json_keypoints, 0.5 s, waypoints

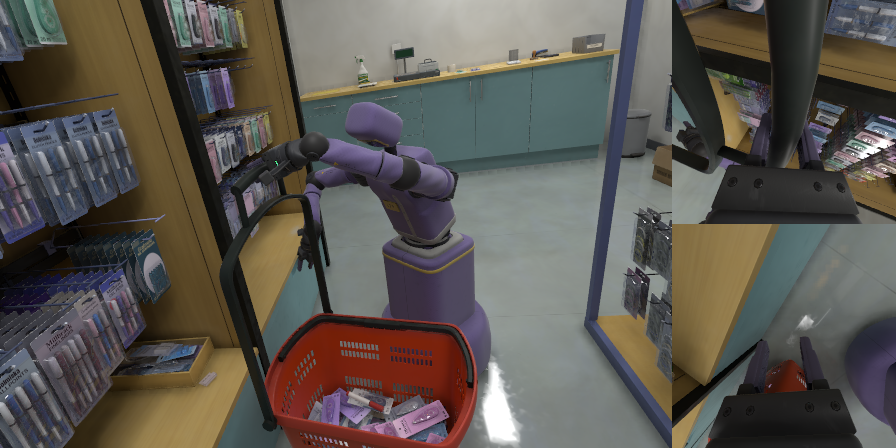R 354 -310 461, 19 -32 -93, -97 8 -22, 36. L 585 -2 951, 47 -83 -30, 16 -25 95, 27. Camera 943 846 1169, -51 -77 -39, -79 60 -15
{"right": {"points": [331.4, -271.3, 572.1, 380.7, -312.3, 466.9, 326.7, -307.9, 454.6]}, "left": {"points": [529.2, 98.4, 987.0, 589.1, -7.5, 974.1, 581.5, 4.4, 928.7]}}

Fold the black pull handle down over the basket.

{"right": {"points": [331.4, -271.1, 572.2, 380.6, -312.1, 467.0, 326.6, -307.7, 454.7]}, "left": {"points": [488.0, 168.6, 987.6, 542.0, 61.7, 964.2, 533.0, 75.2, 923.3]}}
